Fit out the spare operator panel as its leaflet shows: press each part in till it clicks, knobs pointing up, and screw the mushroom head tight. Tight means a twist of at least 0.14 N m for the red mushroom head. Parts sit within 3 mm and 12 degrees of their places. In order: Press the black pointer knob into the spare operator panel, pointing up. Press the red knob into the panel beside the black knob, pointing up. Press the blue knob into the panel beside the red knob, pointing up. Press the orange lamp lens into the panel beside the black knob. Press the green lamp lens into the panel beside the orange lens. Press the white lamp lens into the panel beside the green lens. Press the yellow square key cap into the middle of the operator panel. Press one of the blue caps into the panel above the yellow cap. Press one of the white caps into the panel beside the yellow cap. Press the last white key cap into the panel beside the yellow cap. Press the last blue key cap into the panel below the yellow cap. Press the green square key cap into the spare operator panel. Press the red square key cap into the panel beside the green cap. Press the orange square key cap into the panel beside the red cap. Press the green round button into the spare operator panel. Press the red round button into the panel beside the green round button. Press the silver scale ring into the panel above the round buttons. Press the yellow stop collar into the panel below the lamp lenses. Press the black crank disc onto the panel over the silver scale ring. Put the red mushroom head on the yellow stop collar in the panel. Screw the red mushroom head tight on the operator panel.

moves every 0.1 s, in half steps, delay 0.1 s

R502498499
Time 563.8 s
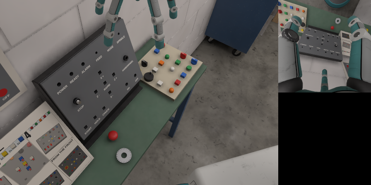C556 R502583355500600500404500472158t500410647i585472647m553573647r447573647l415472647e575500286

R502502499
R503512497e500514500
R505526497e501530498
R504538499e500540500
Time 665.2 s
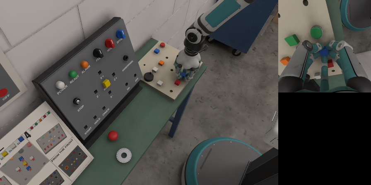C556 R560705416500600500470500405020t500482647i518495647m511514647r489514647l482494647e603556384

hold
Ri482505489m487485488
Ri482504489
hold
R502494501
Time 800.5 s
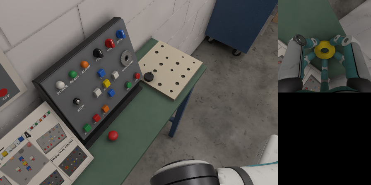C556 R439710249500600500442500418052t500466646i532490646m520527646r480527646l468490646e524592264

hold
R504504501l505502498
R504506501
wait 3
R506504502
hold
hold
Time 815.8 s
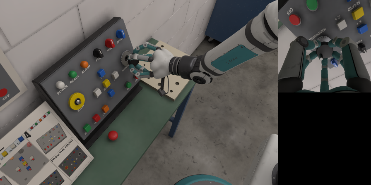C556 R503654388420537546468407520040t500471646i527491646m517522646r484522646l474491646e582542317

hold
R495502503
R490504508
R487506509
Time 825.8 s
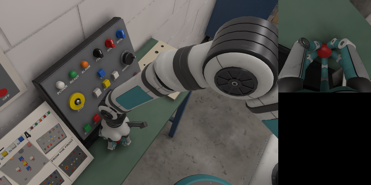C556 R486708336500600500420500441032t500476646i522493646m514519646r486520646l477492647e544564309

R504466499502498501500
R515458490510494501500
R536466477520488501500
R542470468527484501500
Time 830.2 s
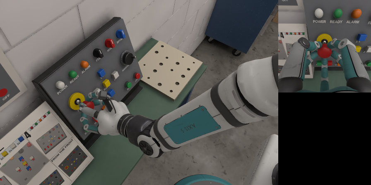C556 R468650336425538554560574531032t500476645i522493646m514519646r485520646l477492646e568540289

hold
hold
R496502505
R489506509
R487506511
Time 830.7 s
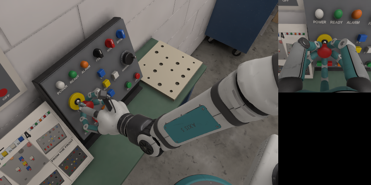C556 R468650336424538553559574531032t500476646i522493646m514519646r486520646l476492646e567540290

R489506509
R492504508
R493502509
R495502509
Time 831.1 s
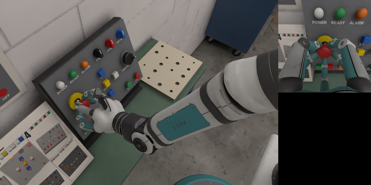C556 R464652338424538554559574531032t500476646i522493646m514519646r486520646l476492646e564542291

R496502507
R495502505
R497500503
Rt500511495i486504493m490488492r507487493l516506492
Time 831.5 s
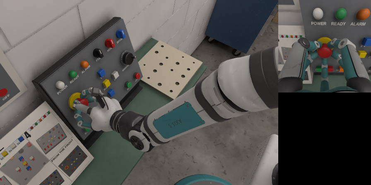C556 R463653340424538554559574531032t500476646i523493646m514519646r486520646l477492646e563543292

Rt500512494i484505492m489486491r508485492l518507491
Rt500513493i482506490m488484489r510484490l520507489
R499500502m488484490
R499500502495502503500
R499500502466516524500
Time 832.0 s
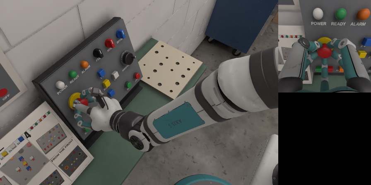C556 R463653340425538554559574531032t500476645i522493645m514519646r486520645l477492646e562543292

R499500502437532547500
R499500502422540555500
R499500502419540559500
R499500502419540559500
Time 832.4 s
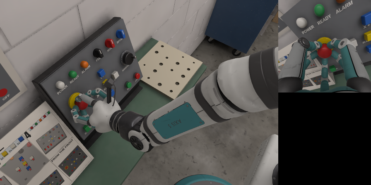C556 R463653340425538554532593480032t500476645i522493645m515519646r486520645l477492646e562543292

R499500502419540559500
R499500502419540559500
R499500502418540558500m487485490r509484491l519507490
R499498502418540558500
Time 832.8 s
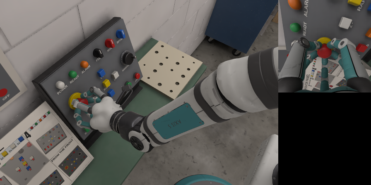C556 R463653340424537554481566427032t500476645i522492645m514518646r486520645l477492646e562543292

R499498502419540559500
R499498502419540559500
R499498502419540559500
R499498504419540559500
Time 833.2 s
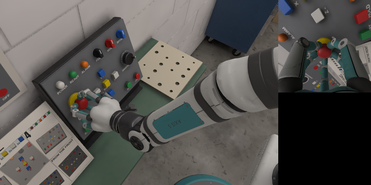C556 R463653340424537554442498419032t500476645i522493645m514519646r486520645l477492646e562543292

R499498504419540559500
R499498502418540558500
R499498502418540558500
R499498504419540559500
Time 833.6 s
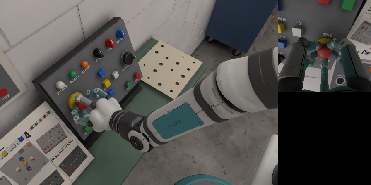C556 R463653340424538554441426468032t500476645i522493645m514519646r486520645l477492646e562543292

R499498504425538554500
R499498502453524535500
hold
R499500504495502503500
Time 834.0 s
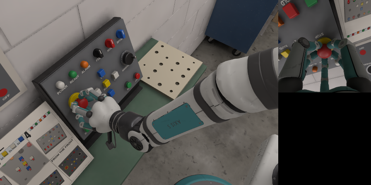C556 R463653340425537554460409507032t500476645i522493645m514519646r486520645l477492646e562543292

hold
R499498504500500500500
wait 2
R502498501t500510495i487505494m491488493r506488494l515505493
R504496499502498499500t500503498i495502498m497496498r502496498l505502498
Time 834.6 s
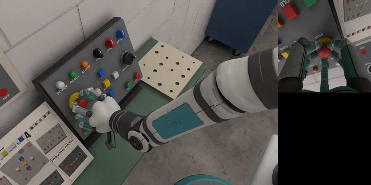C556 R463653340425538554460409508032t500476645i522493645m514519646r486520645l477492646e562543292

R506496500t500499500i501500500m500501500r500501500l500500499
R506496500502500499500l499500500
R504498499502500499500m501500500r500501500
R504498499508496494500t500499500i500500499m500500499l499500500
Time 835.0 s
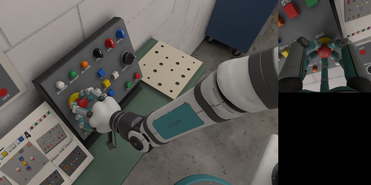C556 R463653340425538554459409506036t500474646i524492646m515521646r485521646l475491646e562543292

R504496501534482476500t500497500i502499500m502502500r498502500l498500500
R504496501562468455500t500496499i504498499m502503499r498503499l496499499
R504498501575462446500t500497500l497499500
R502498501578462445500t500499500i503499500m502503500r499502500
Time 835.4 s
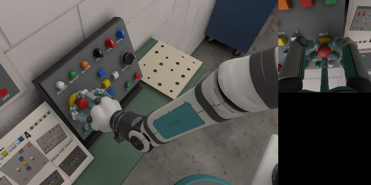C556 R463653340424538554439430462042t500470645i527491645m517523646r483524645l472490646e563543292

R502498501580460443500t500499501i502499501r499501501l498500501
R502498499580460443500t500499501i502499501r499501501
R504498501578462445500t500498501m501502501r499501501
R504498501578462445500i501500501
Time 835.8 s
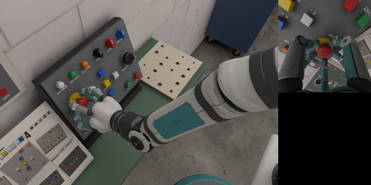C556 R463653340424537554438486423045t500469646i529490646m518525646r482525646l470490647e563543292

R504498501578460443500i501500501
R504498501578460443500
R502498501580462445500
R502498501580462445500
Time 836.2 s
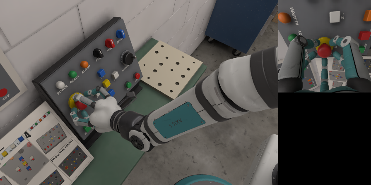C556 R463653340425538553472555421047t500468646i530490647m519526647r482525647l470491647e563543292

R502498499578460445500
R504498499578460445500
R504498501578462443500
R504498501578462443500
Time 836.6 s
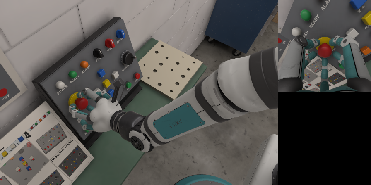C556 R463653340424538554522592467047t500468646i530490647m519526647r482525647l470491647e563543292

R502496501578460445500
R504498501580460445500
R504498501580460445500
R502498501578460443500
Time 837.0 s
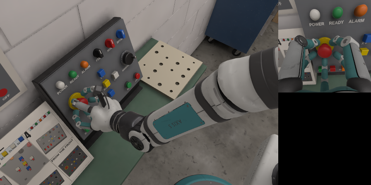C556 R463653340424537554562568540047t500468646i530490647m519526647r482525647l470491647e563543292

R502498501578462443500
R504498501578462445500
R504498499578460445500
R504496501578460443500
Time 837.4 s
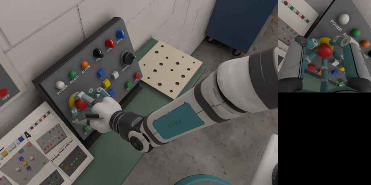C556 R463653340424538554559503581047t500468646i530490647m519526647r482525647l470491647e563543292

R502498501578460443500
R502498501578460445500
R504498501578462445500
R504498501575464448500
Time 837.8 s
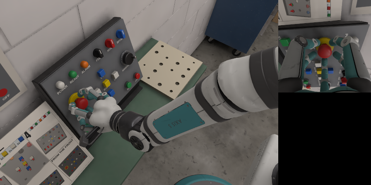C556 R463653340425538554521436574047t500468646i530490647m519526647r482525647l470491647e563543292

R502498499546476467500
hold
hold
hold
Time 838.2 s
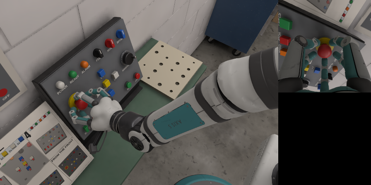C556 R463653340424538554503421561047t500468646i530490647m519526647r482525647l470491647e563543292

hold
Rt500501500i498501500m499498500r501499500l502500500
R504498501498502501500t500505500i495502500m497496500r503496500l505501500
Rm497496500
R502496501497500503500t500505500i495502500m497496500r503496500l505502500
Rt500505500i495502500m497496500r503496500l505502500
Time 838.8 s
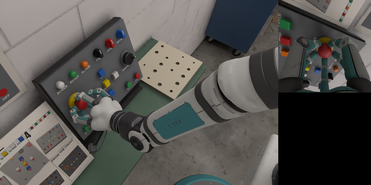C556 R463653340425538554504421562039t500473646i526492647m516523647r484522647l474491647e563543292

R503498503492504506500t500505500i495501500m497496500r503496500l501500500
R504498501466518524500t500503498i494501497m497495497r504495497l506502497
R502498501438532545500t500507496i489504494m493491494r506490494l512504494
R501498502424538556500t500511493i484506490m489487490r509485490l518506490
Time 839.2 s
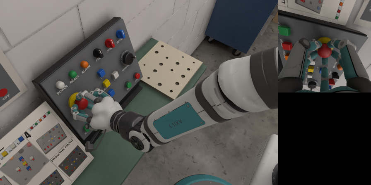C556 R463653340425538554520435574034t500475647i523492647m515520647r486521647l476492647e563543292

R504498501422540557500t500513493i482507489m488485490r510484489l519506489
R504498501420540557500t500513493m488485490r511484489l520506489
R504498499420540557500
R504496499422540557500r510484490
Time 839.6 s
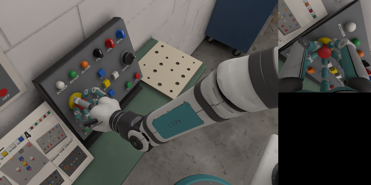C556 R463653340425538554561511578032t500476645i522493646m514519646r486520646l477492646e563543292

R504498499422540557500
R504498499422538557500
R506496500422538557500
R504496499422540557500
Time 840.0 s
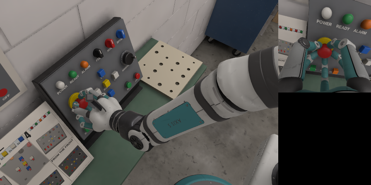C556 R463653340424538553560573533032t500476645i522493646m514519646r486520646l477492646e563543292

R504496499422540557500
R504496499422540557500
R504496499420540557500
R504496499420540557500
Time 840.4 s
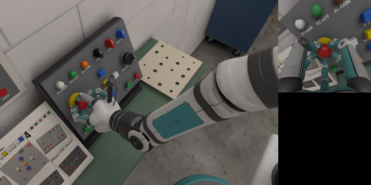C556 R463653340425538554529593475032t500476645i522493646m514519646r486520646l477492646e562543292

R504496499422540557500
R504496499422540557500m488486490r509483490
R504496499422538557500
R504496499422538557500
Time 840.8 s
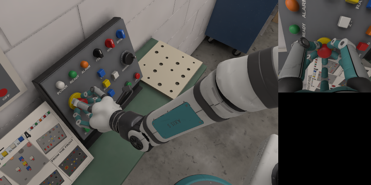C556 R463653340424538553472556422032t500476645i522493646m514519646r486520646l477492646e562543292

R504496499422540557500
R504496499420540555500
R506496500420540557500
R506496502422540557500
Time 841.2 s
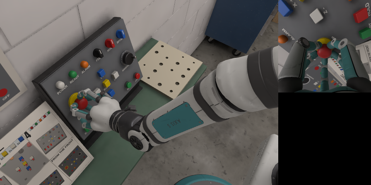C556 R463653340425538554441496420032t500476645i522493646m514519646r486520646l477492646e562543292

R506496502422540557500
R506494500422538557500
R506496502420538557500
R506496502420540557500
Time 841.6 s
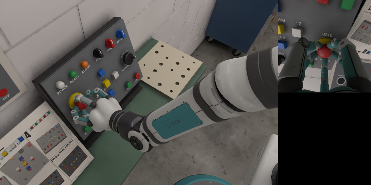C556 R462653340424537554439431461032t500476645i522493646m514519646r486520646l477492646e562543292

R506496500427538553500
R506496500455522533500
R506496502484508512500
hold
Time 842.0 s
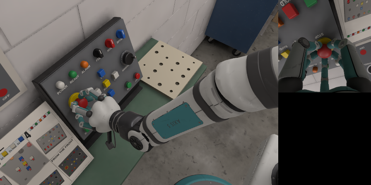C556 R462653340424537554460409508032t500476645i523493646m514519646r486520646l477492646e562543292

R506496502500500500500
hold
Rt500510496i486505493m491489493r507487493l515505493
Rt500503499i495502498m497496498r502495498l505502498
R506496502502498499500t500499500i501500500m500501500r500501500l499500500
R506496502503498497500
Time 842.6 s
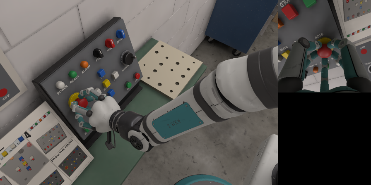C556 R462653340424538554461409508033t500475646i523492646m515520646r486520646l476492646e562543292

Rm500501500r499501500
R504496501504500499500t500500499i500500499l499500499
R504496501510496494500t500497499i502499499m501502499r498502499l497499499
R504498501536482475500t500496499i503499499m502503499r498503499l496499500
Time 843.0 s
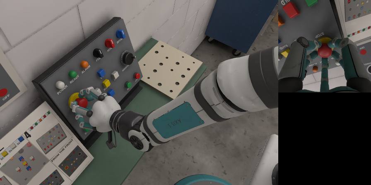C556 R463653340425537554459409505037t500473646i526492646m516521646r485521646l475492646e563543292

R504498501562468455500r498503500
R502498499575462446500t500499500
R502498499578460443500t500499501i502499501m501502501r499502501l498499501
R502498501580460443500r499501501
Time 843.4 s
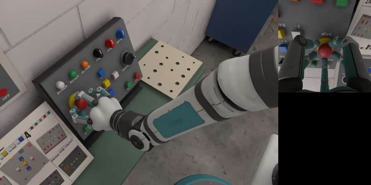C556 R463653340424538553435444448044t500470645i529491646m518524645r483524646l472491646e563543292

R504498501580462445500t500499501m501502501r499501501l498500501
R504498501578462445500
R504498501578460443500r499501500l499500500
R502498501580460443500t500499500
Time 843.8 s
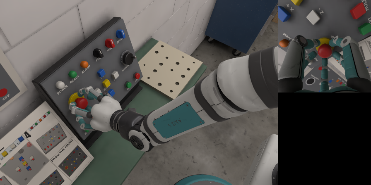C556 R463653340424538554443504418046t500469646i530491646m518526646r482525647l470491647e563543292

R502498499580462445500
R502498499578462445500
R504498501578460443500
R504496501578460443500
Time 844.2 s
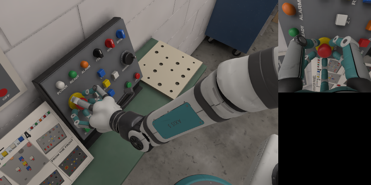C556 R463653340425538554484569429048t500468646i530491646m518526646r481526646l470490647e562543292

R504498501578462445500
R504498501580460445500
R502498501580460443500
R502498501578462443500
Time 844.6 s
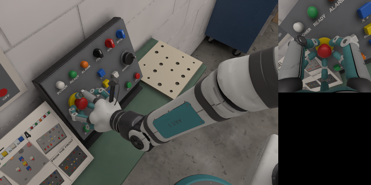C556 R463653340424538554534592483048t500468646i530491646m518526646r481526646l470490647e563543292

R502498501578460445500
R504498501578460445500
R504498501578460443500
R504496499580460443500
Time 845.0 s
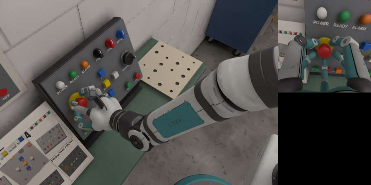C556 R463653340425538553565554554048t500468646i530491646m518526646r481526646l470490647e563543292

R504496501580460445500
R502498501578462445500
R502498501578462445500
R504498499578460443500
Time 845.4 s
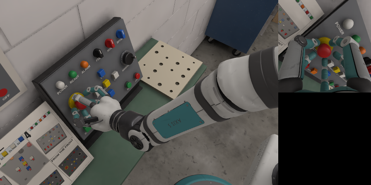C556 R463653340425538554552484584048t500468646i530491646m518526646r481526646l470490647e562543292

R504498501578460443500
R504498501578460445500
R502498501573464447500
R502498501546478467500
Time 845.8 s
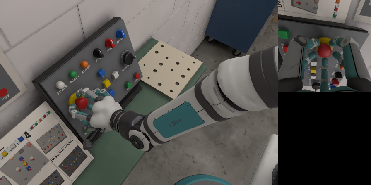C556 R463653340424538554514430570048t500468646i530491646m518526646r481526646l470490647e563543292

hold
R504498501502498499500
hold
hold
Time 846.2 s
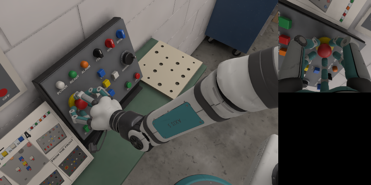C556 R463653340425538554502420560048t500468646i530491646m518526646r481526646l470490647e562543292

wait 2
Rt500502500i497501500m499498500r502497500l503501500
R502498499498502501500t500506500i496501500m496495500r504495500l505501500
R502498499497502503500t500509500i496501500m496495500r504495500
R502498501497502503500t500504500i495501500r503496500l505502500
R504498501t500502500i496501500m497496500r503496500l505502500
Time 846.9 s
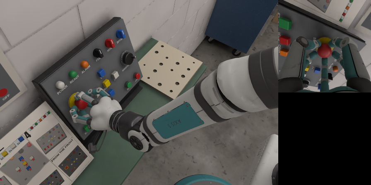C556 R463653340425538554504421561038t500473646i527491646m516522646r484522647l474491647e562543292

R504496501492504506500t500498500i495501500
R504498501466516526500t500506498i493502497m496494497r504494497l507502497
R503498503438530545500t500512495i486505492m491488492r508488492l514504492
R502498501423538553500t500517492i481508488m488484488r511483488l520506487
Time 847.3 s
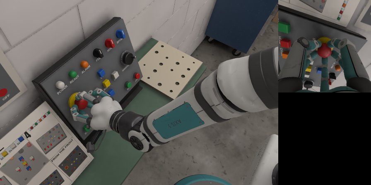C556 R463653340424537554515429569034t500474647i524491647m515520647r486520647l476492647e562543292

R504498501420540557500l520506489
R504498501422540557500i482507490m489485490r510484490l519505489
R504496499422540557500t500514493
R504496499422540557500
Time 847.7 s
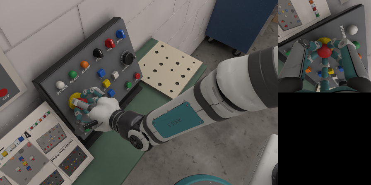C556 R462653340425538554558501581032t500476646i522492646m514519646r487519646l477493646e562543292

R504496501422540557500
R504496501422540557500i483507490l520504489
R504496501420540557500
R504496501420540557500
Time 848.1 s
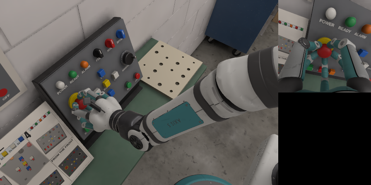C556 R462653340425538554564560548032t500476646i522492646m514519646r486519646l477493646e562543292

R504496501422540557500
R504496499422540557500
R504496499422540557500
R504496501422540557500m489485490r510483489l520503489
